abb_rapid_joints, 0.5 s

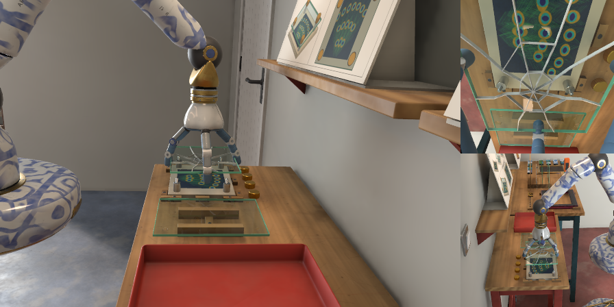R joints -16 26 -2 107 -3 48 42, 492 93 62, 1 -6 -100, 90 -43 3, 142, tips 0 -87 142, 74 57 138, -62 38 145. Torso joints 498. Base. Camera 462 -717 342, 11 95 -29, 99 -10 6
MoveAbsJ [-16.1,26.0,-2.5,106.7,-3.2,47.7,41.6], vmax, fine, tool0;
g_MoveTo 142.1;
Set_thumb [0.0,-86.8,141.6];
Set_index [74.1,57.4,137.5];
Set_middle [-62.1,38.3,145.5];
Set_torso [498.3];
Set_base [0.0,0.0,0.0];

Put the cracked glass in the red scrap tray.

MoveAbsJ [3.6,24.0,1.4,106.1,-3.5,48.4,-1.6], vmax, fine, tool0;
g_MoveTo 137.4;
Set_thumb [0.0,-51.0,148.9];
Set_index [44.4,23.8,149.3];
Set_middle [-53.2,31.2,147.7];
Set_base [0.0,-0.1,0.0];
